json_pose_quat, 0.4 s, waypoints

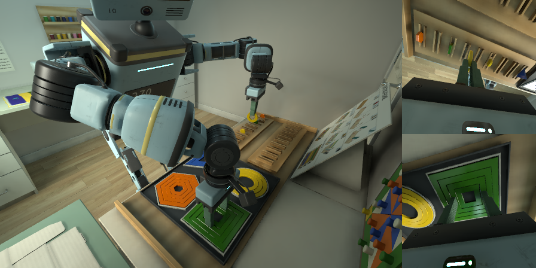R 620 -202 832, 1 0 -100, 0 -100 0, 54. L 467 277 905, -2 2 -100, 13 -99 -3, 6. Base. Camera 790 -460 1253, -56 65 -51, 76 65 -1
{"right": {"position": [0.620, -0.202, 0.832], "rotation": [0.000, 1.000, 0.001, 0.003], "gripper": 0.054}, "left": {"position": [0.467, 0.277, 0.905], "rotation": [0.012, -0.998, -0.066, 0.008], "gripper": 0.006}, "base": [0.000, 0.000, 0.000]}

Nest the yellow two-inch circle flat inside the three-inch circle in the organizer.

{"right": {"position": [0.619, -0.202, 0.844], "rotation": [-0.001, 1.000, 0.000, 0.005]}, "left": {"position": [0.487, 0.216, 0.927], "rotation": [0.058, -0.943, -0.322, 0.060], "gripper": 0.000}}
